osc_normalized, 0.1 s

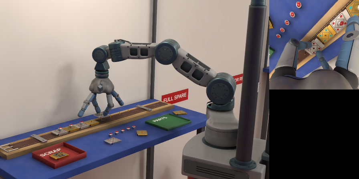R 632 -48 68, 0 0 -100, 96 -29 0, 25, tips 0 -23 155, 120 0 142, 0 21 155, -121 0 140. Base. Camera -378 1567 703, 45 -85 -27, -88 -47 2

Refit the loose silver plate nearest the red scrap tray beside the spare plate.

[0.000, 0.000, 0.000, 0.000, 0.000, 0.000, 0.87, 0.000, 0.000, 0.000, 0.000, 0.000, 0.000, 0.000, 0.000, 0.000, 0.000, 0.000, 0.000, 0.000, 0.000, 0.000]
